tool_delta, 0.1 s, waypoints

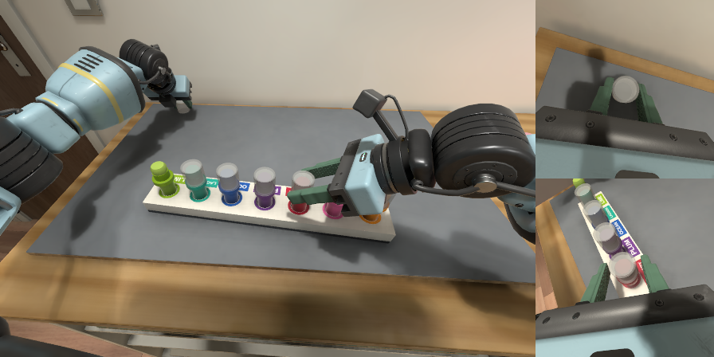R 57 267 243, -71 61 34, 45 2 89, 48. L -264 335 642, 0 79 62, 100 0 0, 34. Base. Head 10 46. Camera 369, 0 72 69, 100 0 0

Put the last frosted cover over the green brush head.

R505502490499500500500 L502500489500500501498 B499500500 E500499
